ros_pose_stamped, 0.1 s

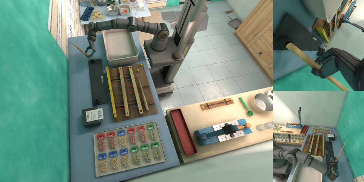R 695 42 143, 80 38 -46, -52 83 -20, 15, tips 13 24 104, 18 52 105, 4 52 105. Base. Camera 504 849 1001, -13 -42 -90, -97 23 3
pose: {position: {x: 0.6953, y: 0.0419, z: 0.1430}, orientation: {x: -0.284, y: 0.806, z: 0.056, w: 0.516}}
gripper: {position: 0.0150}
thumb: {thumb_x: 0.0130, thumb_y: 0.0244, thumb_z: 0.1037}
index: {index_x: 0.0179, index_y: 0.0517, index_z: 0.1051}
middle: {middle_x: 0.0040, middle_y: 0.0521, middle_z: 0.1048}
base: {forward: 0.0000, left: 0.0000, turn_left: 0.000}

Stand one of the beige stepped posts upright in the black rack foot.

pose: {position: {x: 0.6964, y: 0.0458, z: 0.1389}, orientation: {x: -0.279, y: 0.808, z: 0.058, w: 0.516}}
gripper: {position: 0.0000}
thumb: {thumb_x: 0.0141, thumb_y: 0.0378, thumb_z: 0.0999}
index: {index_x: 0.0173, index_y: 0.0422, index_z: 0.1020}
middle: {middle_x: 0.0033, middle_y: 0.0470, middle_z: 0.1032}
base: {forward: -0.0001, left: 0.0000, turn_left: 0.000}
